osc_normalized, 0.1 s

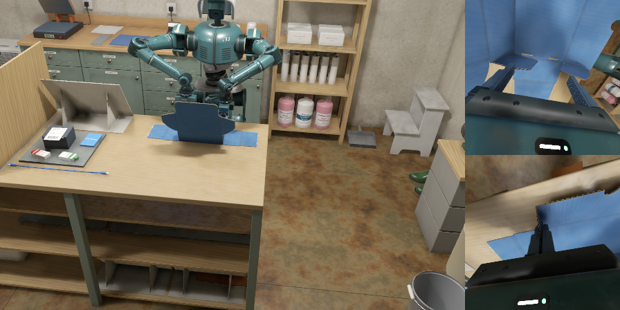R 380 -125 56, 7 -1 -100, 1 100 -1, 2. L 495 105 111, -15 0 -99, -99 3 15, 106. Base. Camera 2370 313 1156, -83 -7 -56, -11 99 3

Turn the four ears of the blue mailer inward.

[0.035, 0.001, 0.012, 0.002, 0.143, 0.000, 1.00, 0.000, 0.000, 0.000, 0.000, 0.000, 0.000, -0.92, 0.000, 0.000, 0.000]
